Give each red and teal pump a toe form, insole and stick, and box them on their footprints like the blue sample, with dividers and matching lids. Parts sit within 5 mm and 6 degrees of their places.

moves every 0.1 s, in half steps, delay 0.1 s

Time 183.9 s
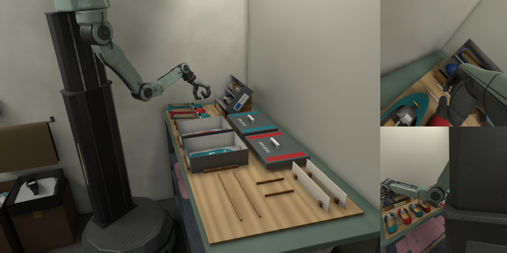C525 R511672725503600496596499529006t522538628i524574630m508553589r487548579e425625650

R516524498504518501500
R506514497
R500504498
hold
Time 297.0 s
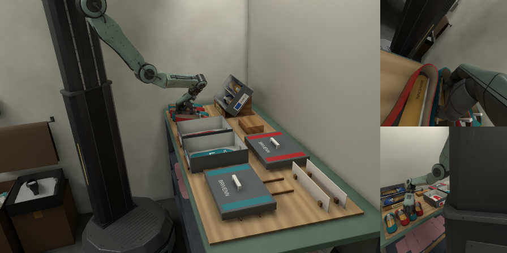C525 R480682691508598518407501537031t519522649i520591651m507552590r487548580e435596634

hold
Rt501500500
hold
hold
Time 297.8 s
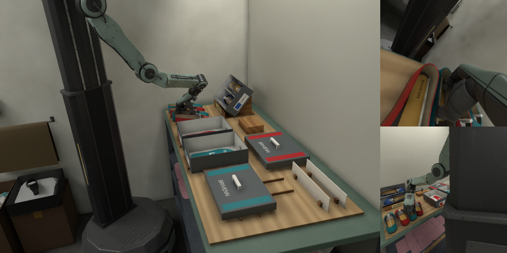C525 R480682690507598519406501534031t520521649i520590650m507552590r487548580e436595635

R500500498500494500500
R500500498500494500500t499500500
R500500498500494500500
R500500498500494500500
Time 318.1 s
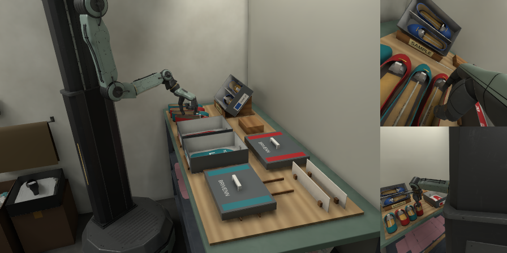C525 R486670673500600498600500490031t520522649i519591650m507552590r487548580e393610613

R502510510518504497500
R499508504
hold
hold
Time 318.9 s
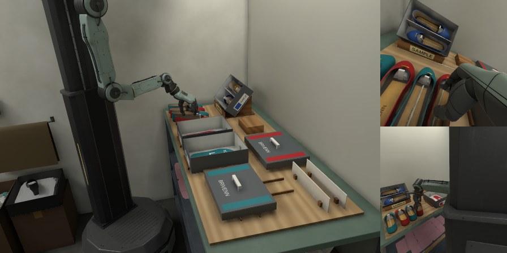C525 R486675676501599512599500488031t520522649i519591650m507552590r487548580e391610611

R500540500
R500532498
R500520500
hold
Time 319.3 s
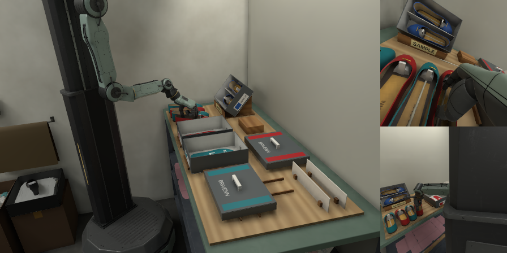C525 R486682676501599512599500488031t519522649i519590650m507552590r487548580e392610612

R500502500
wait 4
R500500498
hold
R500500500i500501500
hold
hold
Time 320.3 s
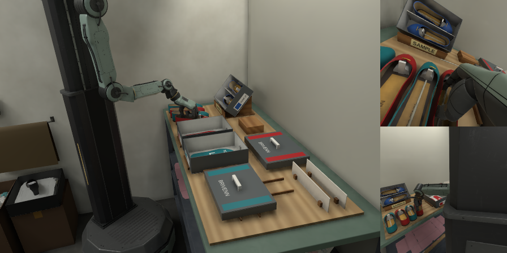C525 R486682676501599512599500488031t519522649i520591650m507552590r487548580e392610612

R499500496500498500500
R499500492
R498500490i500499500
R499500492500498500500
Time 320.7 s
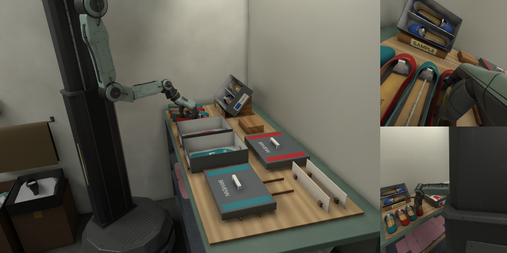C525 R486682674501599512599500488031t519522649i520591650m507552590r487548580e391610611

R499498496
R500494500
R500492502
R500492500
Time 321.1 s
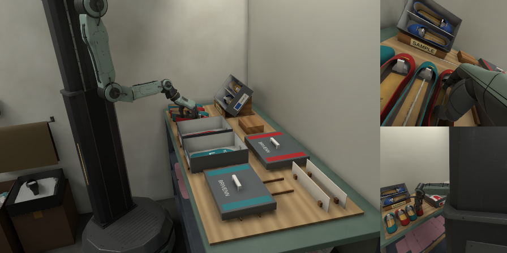C525 R486681674501599512599500489031t519522649i520591650m507552590r487548580e391610610

R500484500
R500474500
R500464500
R498460500
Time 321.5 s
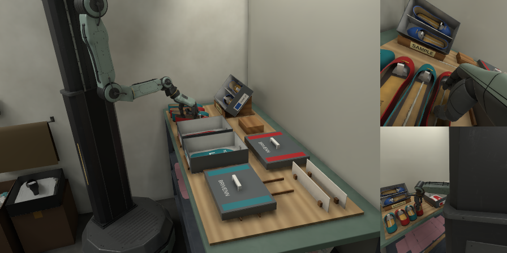C525 R486676674501599512599500489031t519522649i520591650m507552590r487548580e390610610

R500462502
R500470502
R500484500
hold
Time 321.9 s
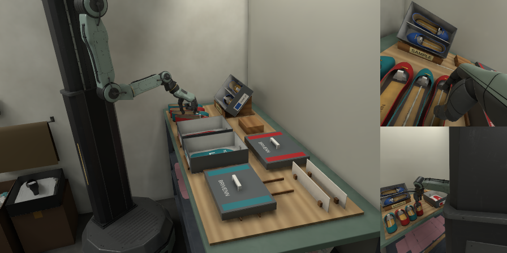C525 R486669674501599512599500489031t519522649i520591650m507552590r487548580e390610610

hold
R502506498508502499500
R504512497512502500500
R502518498512502500500
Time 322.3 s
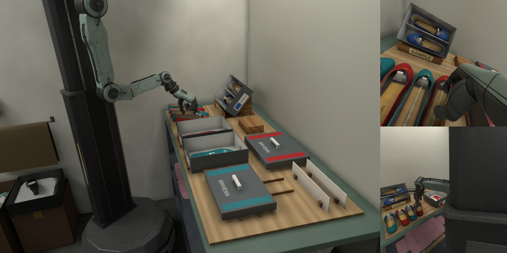C525 R486671674501599516599501489031t519522649i520591650m507552590r487548580e389610609

R502518498508502499500
R500512498504500499500
hold
R500500500
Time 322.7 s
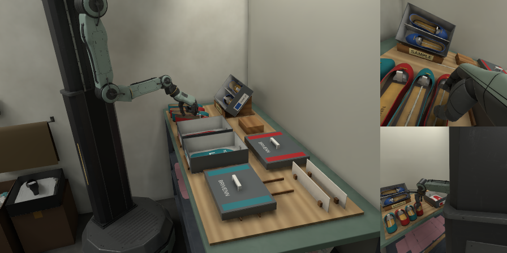C525 R487673674501598520599501488031t519522649i520591650m507552590r487548580e388610608

hold
R500502500
R498512502500500498500
R499522504500498498500
R498532502
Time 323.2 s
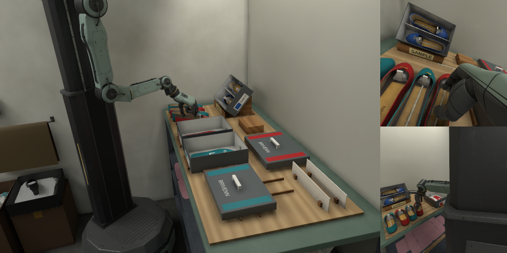C525 R486676674502598520599500489031t519522649i520591650m507552590r487548580e388610608

R500536500
R500530500
R500518500
R500508500
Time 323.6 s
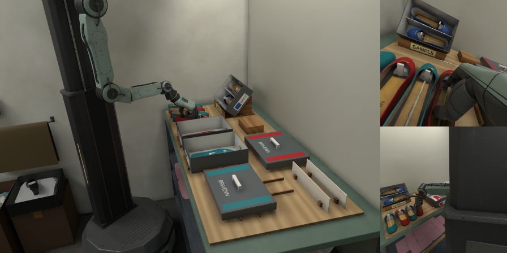C525 R487682674502598520599500489031t519522649i520591650m507552590r487548580e389610609

hold
hold
hold
R500504500500500502500
hold
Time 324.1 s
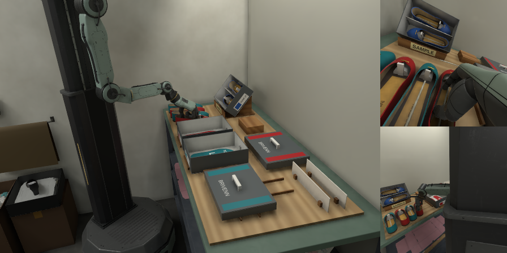C525 R486682675502598520599500489031t519522649i520591650m507552590r487548580e389610609

hold
R498504498500500498500
hold
hold
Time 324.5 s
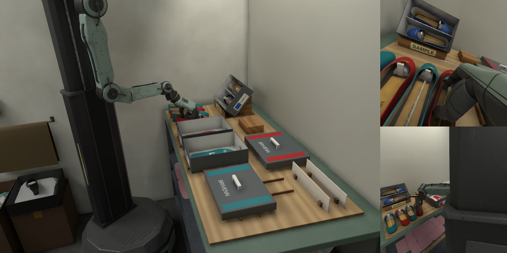C525 R487682674502598520599500489031t520522649i520591650m507552590r487548580e389610609

hold
R501504504
R499504508
R500504510500498498500t500499500
R500504510
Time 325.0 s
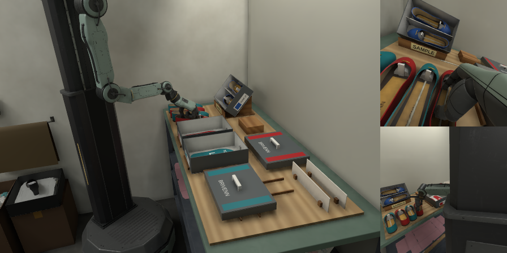C525 R487682675502598520599500489030t519522649i520591650m507552590r487548580e389610609

Rt501499500
hold
R500504500500500500500
Rt501499500
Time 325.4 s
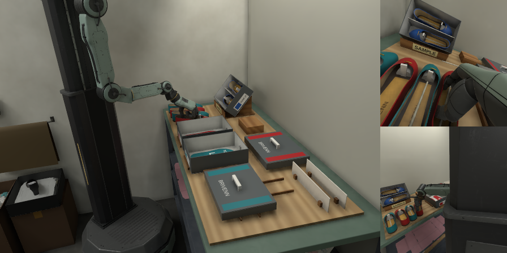C525 R487682677502598520600500490031t519522648i520591650m507552590r487548580e390610610

hold
hold
R499504496
R499502494
R499492496
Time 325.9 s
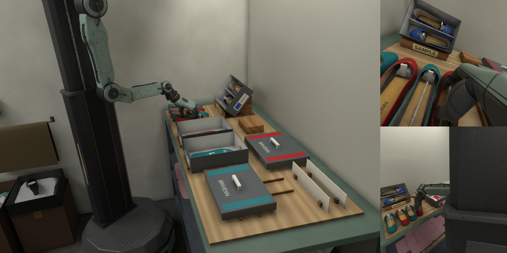C525 R487682676502598520600500490031t520521648i520591650m507552590r487548580e390610609

R500478498t500500501
R500464500
R498458500t500501500
R498462498t499501500
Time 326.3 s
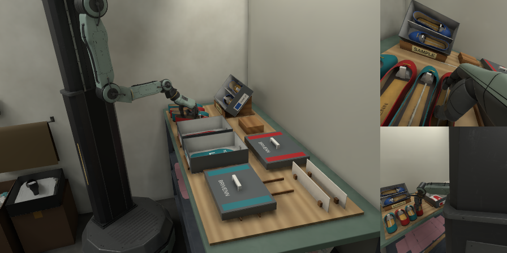C525 R487678676502598520600500490032t520521649i520591650m507552590r487548580e389610609

R500470500
R500484500
hold
hold
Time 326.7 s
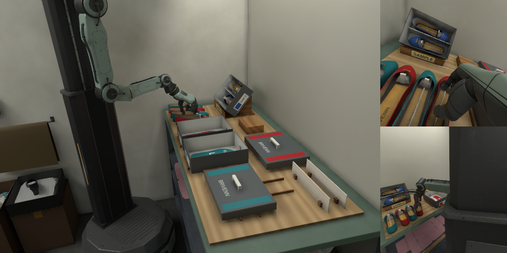C525 R486671676503598520599500490031t519522649i520591650m507552590r487548580e388610608

hold
R506494499498500498500t500505500i500497500
R514488498495500495500t500508500i500493500
R523484494491498491500t500510500i500490500
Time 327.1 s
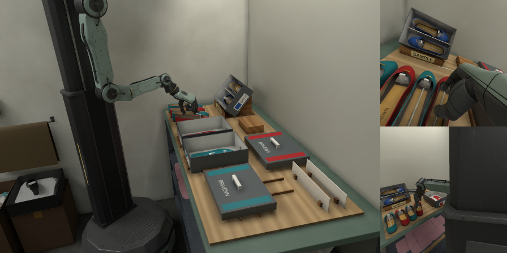C525 R487670676503598519599498490027t519524649i520589650m507552590r487548580e388610608

R531482491488498488500t500511499i501489500
R537484490485498484500t500510499i501489500
R539490490485498482500t500503499i500497499m500501499
R539500490485498484500t500505499i500495499m501500497r500500497
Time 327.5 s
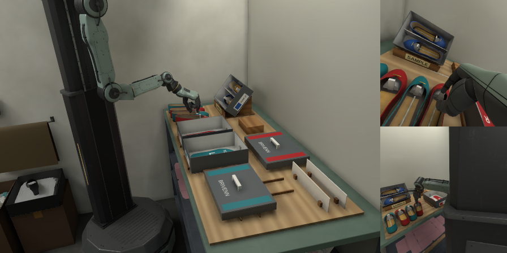C525 R496667673515599509599486493008t520537648i521576650m507552589r487548580e391610611

R535506491486498486500t500499500i500497500m501500500r499500500
R527508494490498487500t500501501m500500501r500500501
R516510496495498491500t500499500i500500499
R506508497t501506499i501495499m500500498r500501498
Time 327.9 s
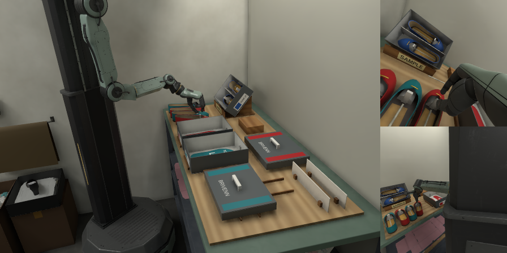C525 R502668671523597502597478496006t519538649i521573650m508552589r487548579e393610613

R502502498t500502500i500500501m500500501r500501500
Rt500502500i500499500m500499500
Rt500504499i500496499m500500497r500500497
R500502500t500499500i500501500m500500501r500499501
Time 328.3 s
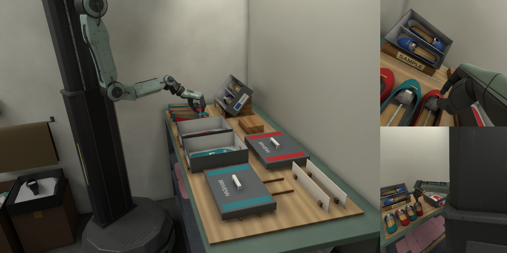C525 R503669671524597501597476496002t520541648i521571649m508552589r487549579e394610613

R500510500500504500500m500500502
R498520500500506498500
R498522500
R500520498
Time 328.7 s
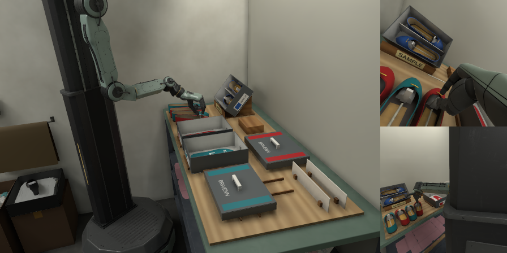C525 R502672671524597500597476494003t520540648i521572650m508552590r487548580e394610613

R500512498
R500504500
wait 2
Rt500502500i500498500
Rt500504501i500497501
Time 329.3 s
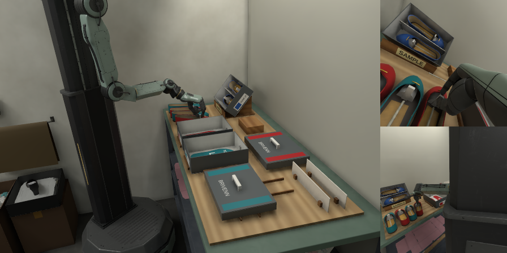C525 R502674671524597500597476493003t520540648i521572650m508552590r487548580e394610613

Ri500496500
Rt500504500i501495500
Rt500506500i501494500
hold
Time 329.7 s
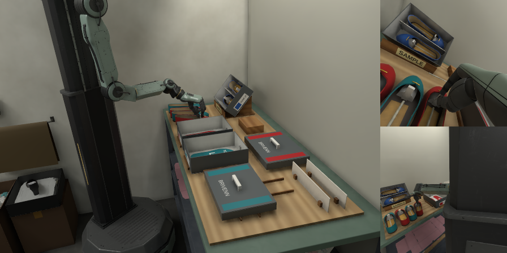C525 R503674671524597500597476493000t520544649i522567651m508552590r487548580e394610613

Rt500503499i500497499m500500499r500500499
Rt501506497i501493497m500500496r500500497
Rr500500496
Rt500509498i501492498m500500496r500500496
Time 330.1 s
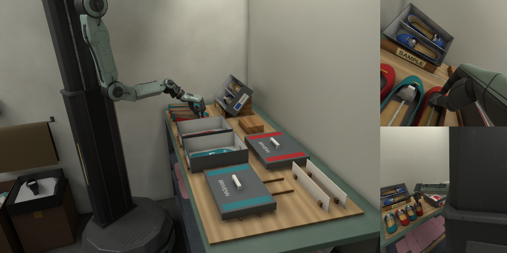C525 R502674671524597500597476493000t520545649i522566650m508552587r487548577e394610613

Rm500500496r500500496
hold
Rt501508497m500500496r500500497
R500500500500500502500m500500496r500501497
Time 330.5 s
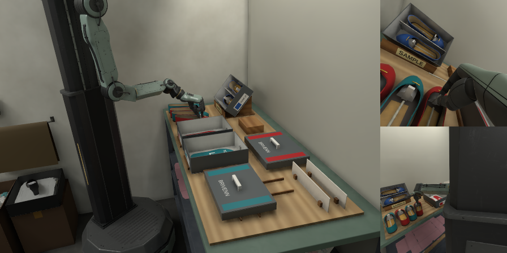C525 R502674671524597500597476493000t519546649i522566651m508552582r487548573e394610613

R502498500499502506500
R502496500499504508500m500501498r500501498
R502496502501504508500
R502498502502504510500m500501499r500502499
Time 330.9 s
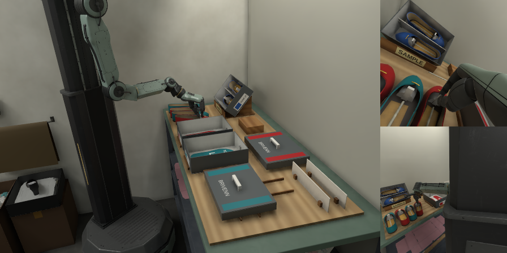C525 R503674671520598500598481491000t519545649i522566651m508553579r487549570e396610615

R502500500500504510500
R502500500500504510500
R502500500500504510500
R500498500500504510500
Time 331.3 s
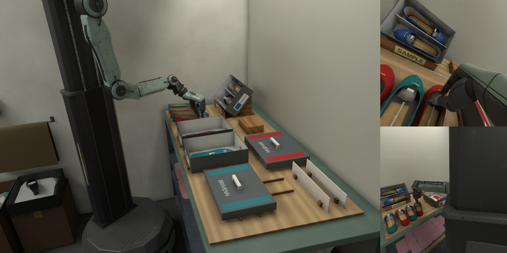C525 R503674671513599500599487489000t519545649i522566651m508554578r487551570e398610616

R500500500502504510500
R502500500502504510500
R502500500500504510500
R502500502499504508500t502508498
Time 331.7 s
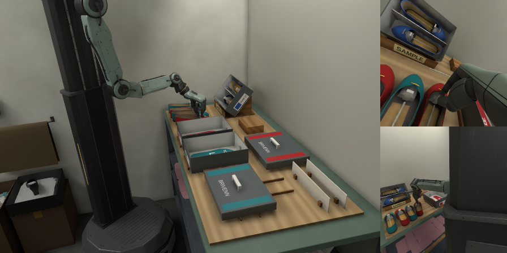C525 R503674671504600500599496485000t519545649i522566651m508554578r487551570e402609619

R502502500499504508500
R502502500
R500502500500502502500
hold
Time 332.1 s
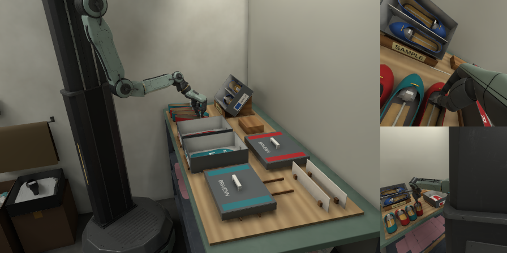C525 R503674671501600500599499483000t519545649i522565651m508554578r487551570e403609620

R500500500
hold
Rt501504499i501496499
R498500500t500501500i500501500
Rt500499500
R498500500
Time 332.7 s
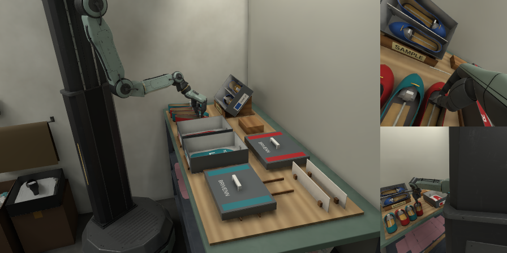C525 R503674671501600500598499483000t519544649i522567651m508554578r487551570e403609620

Rt500499500i500501500
Rt500499500
R500490500t500495500i499505500m500500501
R500474500i499506499m500500502r500498505
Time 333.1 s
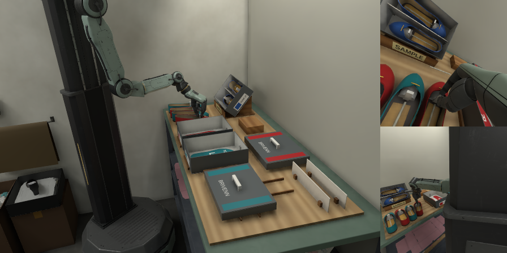C525 R502674671501600500598499483000t519542649i522567651m508554578r487551570e403609620

R500462500t500497499m500497505r500499506
R500460500t501500500m500498506r500499506
R500468500m500500504r500499505
Rt500501500m500500503r500499504
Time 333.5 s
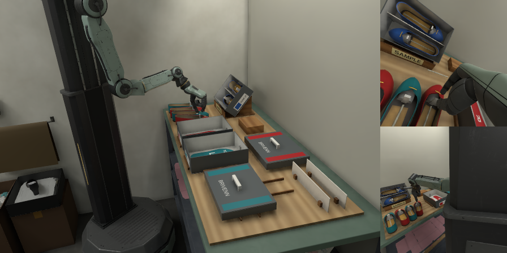C525 R502666671501600500598499483005t519539649i521573650m508551584r487549576e403609620

Rm500500503
R500500500m500500503
Rm500500503
Rt500498500i500502501
Rt500488502i499515503
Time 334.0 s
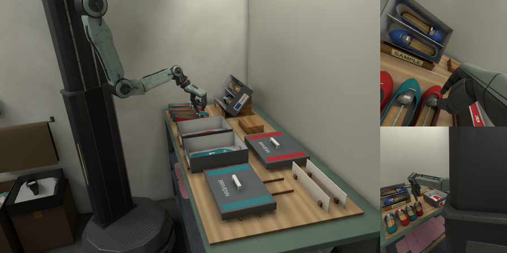C525 R502665671501600500598499483004t519540649i521573650m508551589r487549579e403609620

Rt499469503i498533502m500501500
Rt500457500i499541499m500501500
Rt501462496i500534495
hold
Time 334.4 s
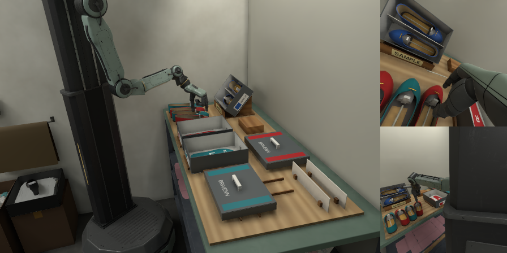C525 R502665671501600500598499483062t519502651i519614652m508552589r487549579e403609620

hold
hold
hold
hold
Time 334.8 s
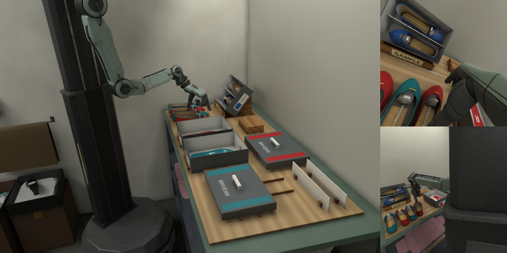C525 R502665671501600500598499483079t520488647i520619650m508552589r487549579e403609620

hold
R506498499500498500500t500507501i500499500
R512498498t500511501i500496500
R514498498500498500500t499512501i499494500
R514498498500496500500t499511500i499496498
R516498498500496500500t500511500
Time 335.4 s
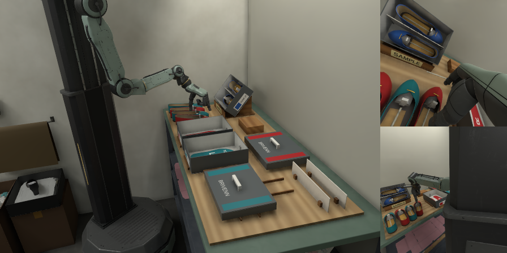C525 R505665671501600500599499485062t520500649i519609652m508552589r487549579e405608620

R520500499500496500500t500510499
R526500498500494500500t500510493i500497499
R534500497500492500500t501511486i500493500
R538500496500490500500t502509484i500490496
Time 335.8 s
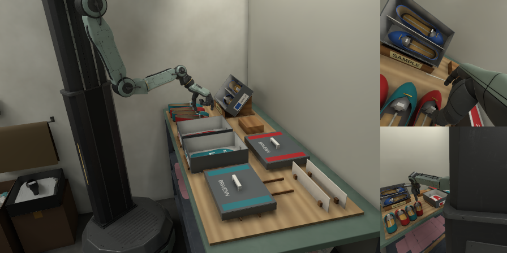C525 R510665670500600500599500489046t520515644i519607650m508552589r487549579e408608622

R538500496500490500500t502506488i501490490
R538502496502492500500t501506494i502491485
R538506496502492498500t500508497i502492485
R542510496500490498500t500510498i502491491
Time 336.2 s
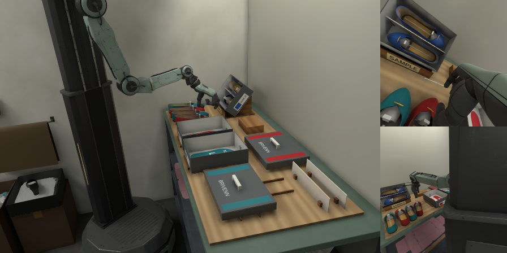C525 R518665670500600500600500496029t522525630i521592636m508552589r487549579e414606623

R542512496500490500500t500507499i501491497
R544512497500490500500i501490500
R542512498500490498500i501490500
R538514496500492498500t501504500i501495500
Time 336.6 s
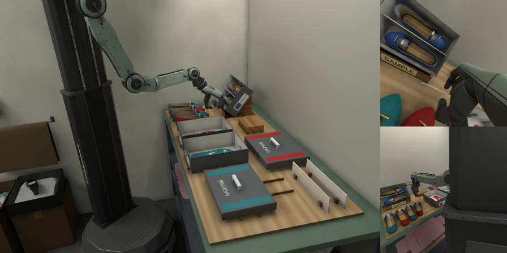C525 R528668669500600500600500504014t522533628i523580631m508552589r487549579e422603625

R534518497502492500500t500504500
R532520495502492500500t500498500i500497499m500500499r500500499
R530520495500492498500t500497500i500498500m500500501r500500501
R528522498500494498500t500501500i500498500r500500501
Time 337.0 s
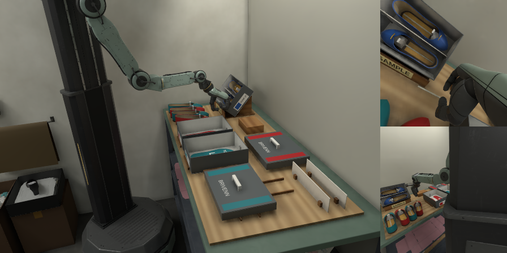C525 R535672668500600500600500509010t522536629i524576631m508552589r487549579e427601626

R524524498500496500500t500504500
R516526500500496500500t500504500
R508528499t500500499i500498500m500500499
R506530499t500502499i500496499m500500497r500500497
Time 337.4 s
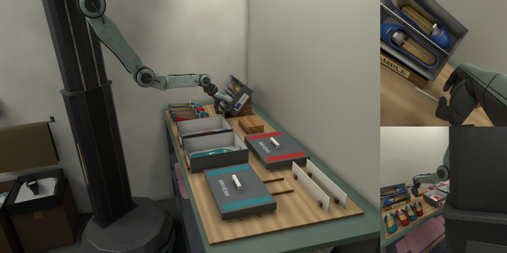C525 R540677668500600500599500513007t522537629i524574631m508552590r487549580e433598627

R506530499500498500500t500501500i500499500m499500500r500499500
R506526499i500500499m500500501r500499500
R504520499t500501501i500502501r500500501
R500516498i500501500
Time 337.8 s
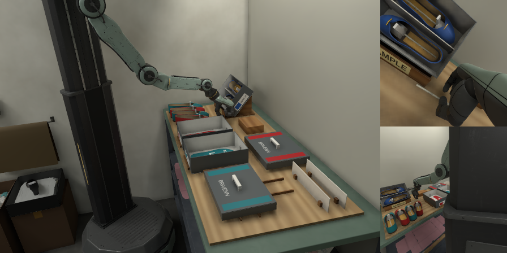C525 R541684668500600500599500515005t522538628i524572630m508552589r487548579e438596629

R500514500
R500514500
R500512500
hold
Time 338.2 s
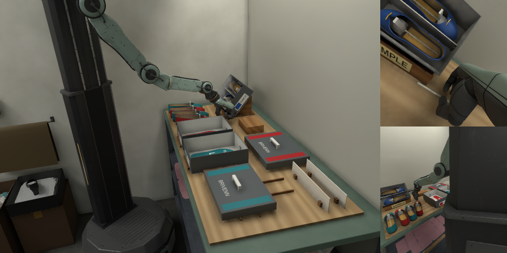C525 R541687668500600500599500515005t522539629i524573630m508552589r487548580e440594629

R500502500
hold
hold
R500510500501500496500
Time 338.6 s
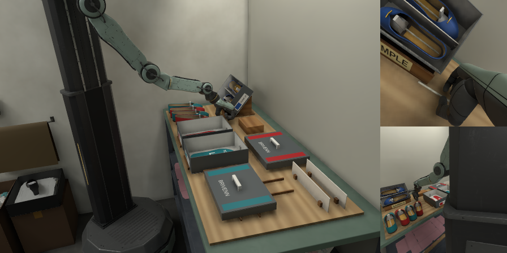C525 R541688668500600500599500515005t522539629i524573630m508552589r487548580e440594629

R498520502
R498516502502500498500
hold
hold
